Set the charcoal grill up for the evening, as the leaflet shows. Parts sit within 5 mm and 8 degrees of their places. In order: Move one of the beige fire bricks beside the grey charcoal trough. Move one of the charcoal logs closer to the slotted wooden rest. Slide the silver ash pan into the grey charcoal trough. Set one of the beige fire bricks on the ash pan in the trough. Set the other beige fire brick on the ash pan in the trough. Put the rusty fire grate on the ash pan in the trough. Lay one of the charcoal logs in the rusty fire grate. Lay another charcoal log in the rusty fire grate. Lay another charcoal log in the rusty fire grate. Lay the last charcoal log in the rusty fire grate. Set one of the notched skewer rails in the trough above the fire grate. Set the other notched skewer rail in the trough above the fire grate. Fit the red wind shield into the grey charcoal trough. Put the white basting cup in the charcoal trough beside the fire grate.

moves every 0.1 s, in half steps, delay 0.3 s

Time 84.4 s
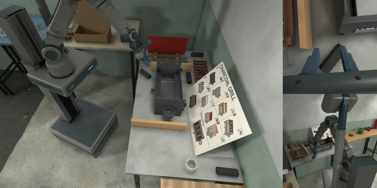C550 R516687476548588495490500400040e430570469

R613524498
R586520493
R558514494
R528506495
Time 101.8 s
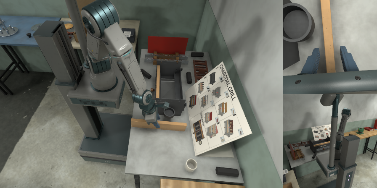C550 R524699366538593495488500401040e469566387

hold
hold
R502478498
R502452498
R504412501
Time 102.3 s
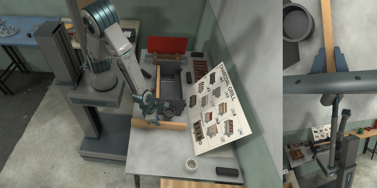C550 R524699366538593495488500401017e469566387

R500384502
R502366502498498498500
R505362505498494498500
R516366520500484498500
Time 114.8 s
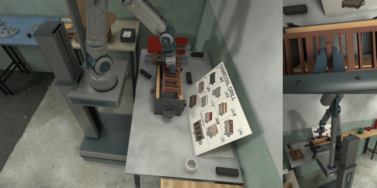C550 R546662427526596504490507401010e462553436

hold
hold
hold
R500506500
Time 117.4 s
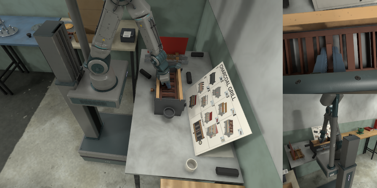C550 R545692425537593496490500401010e483559429

hold
R500496500
hold
hold
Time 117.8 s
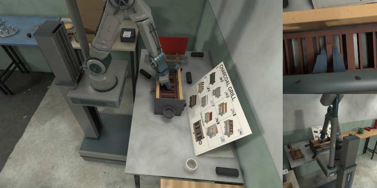C550 R545693425538593496490500401010e485560425

hold
R498496500500500500512
R498500500
hold
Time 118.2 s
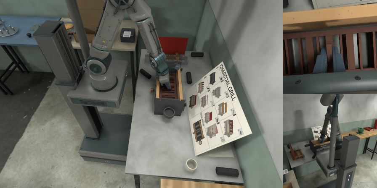C550 R545693425538593496490500401010e485560426

hold
hold
R500492500
R500478500
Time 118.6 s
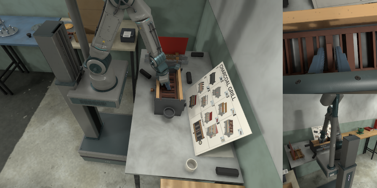C550 R545693425538593496490500401022e485560426

R500466500
R500458500
R502454498
R502454498
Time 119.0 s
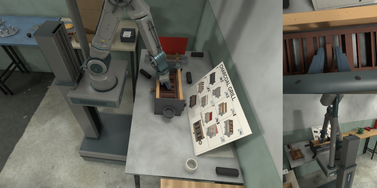C550 R545691425538593497490500401022e483559429

R501454496
R501454494
R506438477e449486487
R514418453500500500532
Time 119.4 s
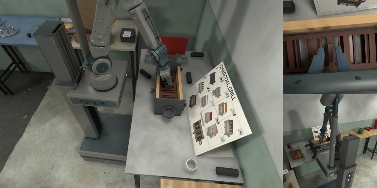C550 R545681425538593497490501400022e474556440

R522420419
R529444397
R534474382498502500500
R537496378
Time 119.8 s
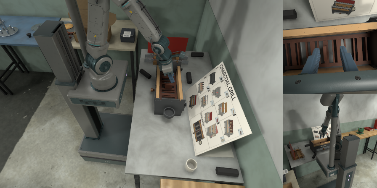C550 R546667418538593497490501400053e464553438

R537506376
R535510376e590528480
R535510376e588534470
R535510378500502498500e584538459
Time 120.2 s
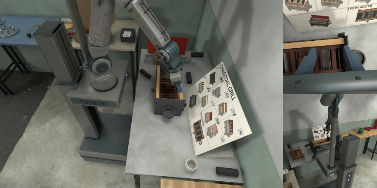C550 R553662395537593496490500401054e470555435

R535510378e578542450
R535508376
R535508376
R535510378
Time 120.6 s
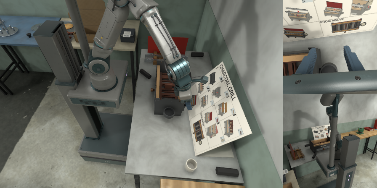C550 R560664369538592496489500401054e488561429

R535510378
R535510378
R538518380e551576420
R543532385500502500500e548588416
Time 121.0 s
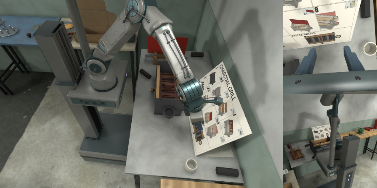C550 R567666344538592496489500401054e502571415

R548554400e542598417
R550574416
R550586440
R548590463
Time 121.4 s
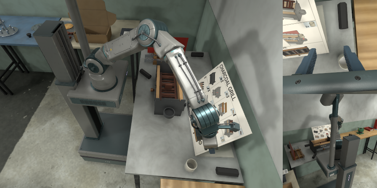C550 R575671320537593496489500401054e512587398

R538576483
R525556494
R514528500
R504512499
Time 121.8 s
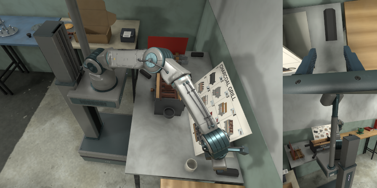C550 R584688309537593496489501401054e518607384

hold
hold
R516510499497500496500
R534522496497500492500
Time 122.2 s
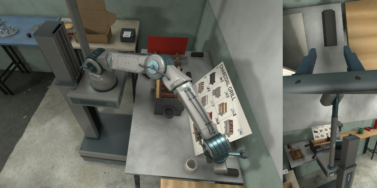C550 R587694308538593496488500401054e520614382

R548536494499500492500
R552542493499502494500
R544542494
R532538498500500498500
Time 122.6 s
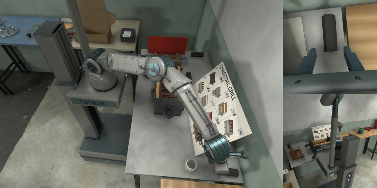C550 R591697308540591494488499401054e520616381

R520532497
R514530498
R510524498
R506518501
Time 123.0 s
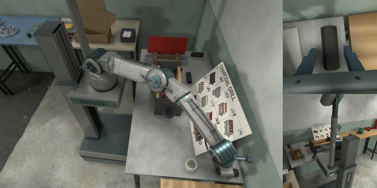C550 R599705307542591494488499401054e522628377

hold
hold
hold
R500500500500500500476
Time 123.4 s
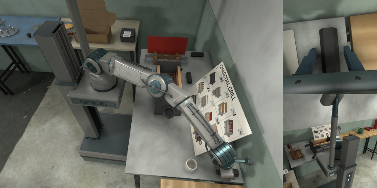C550 R601709306542590494488499401054e522634376

hold
hold
R500500500
hold
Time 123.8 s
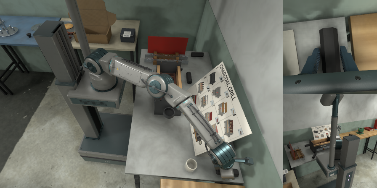C550 R601709307542590494488499401035e522635376

hold
R496478501
R488452500
R476416502e498424525
R462396505e491404532
R454378504e485396531
R450374505
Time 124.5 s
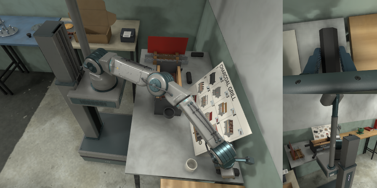C550 R600705306542590494488499401036e521631376

R448372505
R447376511
R444382528
R440396551
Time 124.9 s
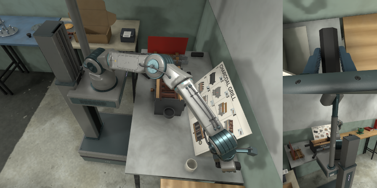C550 R591682307543590494488499401036e519611383

R439424582e460398584
R441454604e456404597
R448486619e452414598
R451506624e446426589
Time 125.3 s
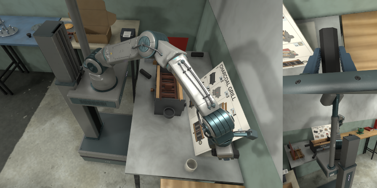C550 R580659313543590494488499401036e511590391

R453520628e443436581
R456524630500498500500e437444572
R455522628e434450564
R455522628
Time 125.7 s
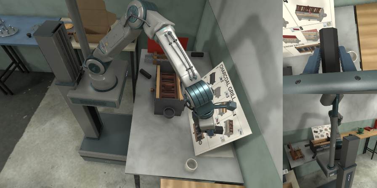C550 R569654336543590494488499401036e501572410

R455520628
R457522627502498502500
R457522625
R457522625500498502500
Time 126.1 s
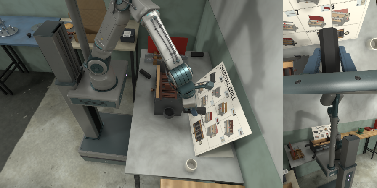C550 R560659362543590494488499401036e488561424

R455520628
R457522625
R461532612
R468542595
